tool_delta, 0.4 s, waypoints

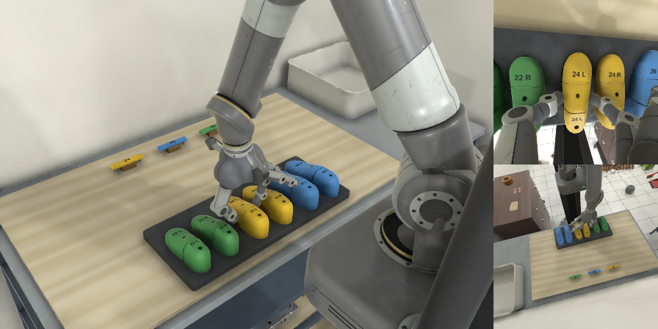R 19 714 815, 10 99 11, 76 -15 63, 43, tips 0 -33 175, 30 126 155, 0 33 178, -30 126 155. Base. Camera 781, 2 59 81, 100 -3 0

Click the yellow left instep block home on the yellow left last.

R499501502500500500504t500499500i500500500m500502500r500500500 B500500500
